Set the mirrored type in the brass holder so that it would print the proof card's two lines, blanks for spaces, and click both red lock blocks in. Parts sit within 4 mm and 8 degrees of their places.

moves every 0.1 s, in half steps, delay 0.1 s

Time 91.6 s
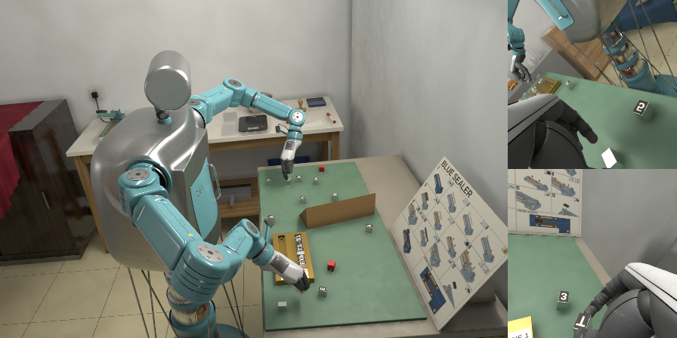C529 R513713467533589533570501428007t515531624i516562625m507544564e459643406 L517714623500600500536500593023t515479624i516427625m506456574e468636658

R493522493526500471500e439536486
R496528497e470530498
R500528498503500496500e488524502
R500520500
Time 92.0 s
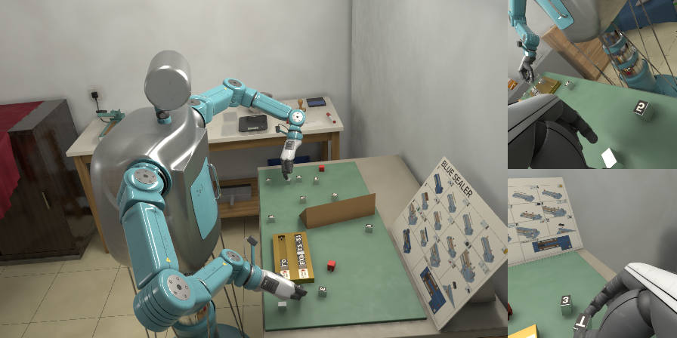C529 R512716466550571550570501428007t515531624i516562625m507544563e444652401 L517714623500600500536500593023t515479624i516427625m506456574e468636658

R500512500
R500506500
hold
Rt503518494m500501499
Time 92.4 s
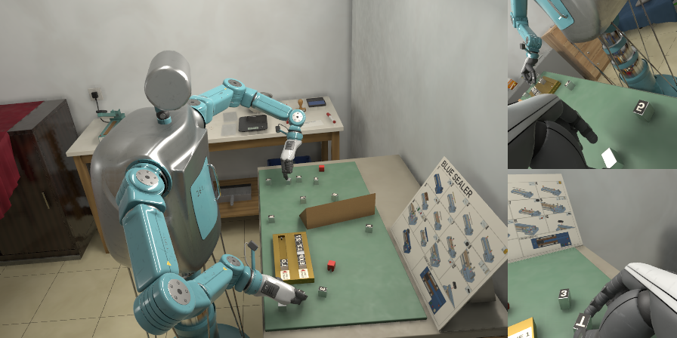C529 R512720466551570550570500428007t515531624i516562625m507544563e443654402 L517714623500600500536500593023t515479624i516427625m506456574e468636658

hold
Rt501510497i501491497
Rt500501500i500499500m500499501
Rt499499500i500501500
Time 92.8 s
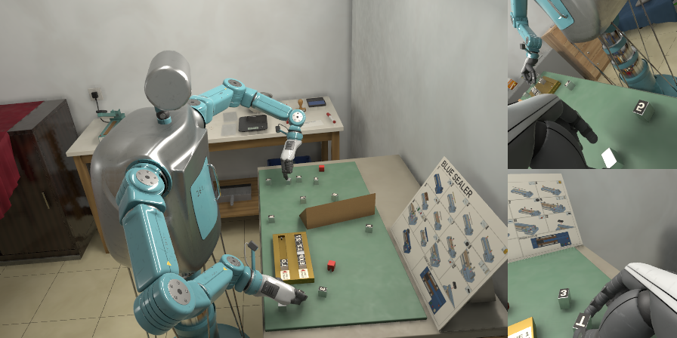C529 R512720466551571550570500428008t516531624i516562625m507545563e443654402 L517714623500600500536500593023t515479624i516427625m506456574e468636658

Rt499498500i500501500
Rt500498500i501502500
Rt500498500i500502500
Rt500493500i500507500m500500503
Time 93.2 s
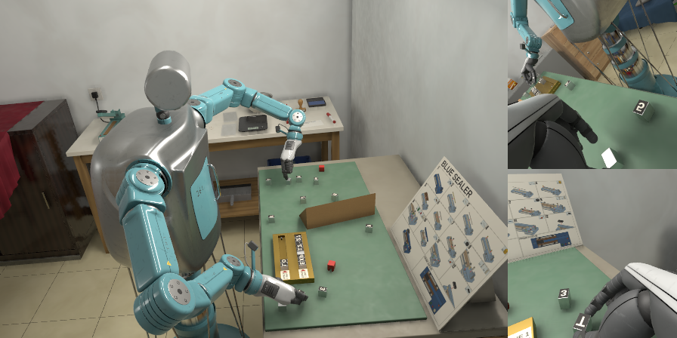C529 R512720466551571550570500428011t515528624i516564625m507544564e443654402 L517714623500600500536500593023t515479624i516427625m506456574e468636658

Ri499507500m500500506
Rm500499507
Ri499503500m500500506
R496494497m500500505
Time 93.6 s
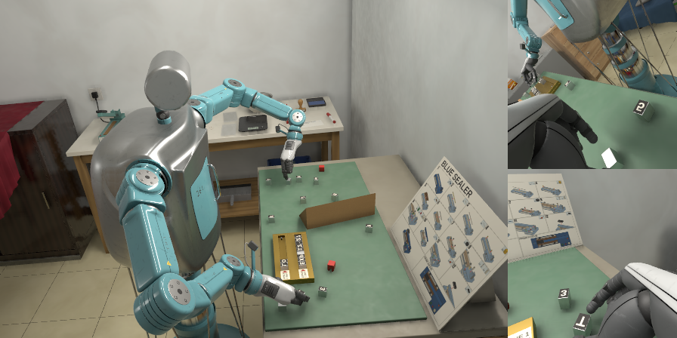C529 R512720466551571550570500428021t515522624i516571625m507544569e443654402 L517714623500600500536500593023t515479624i516427625m506456574e468636658

R491480493
R495468491490500511500
R508464501470500530500
R516468512453500548500e593472529
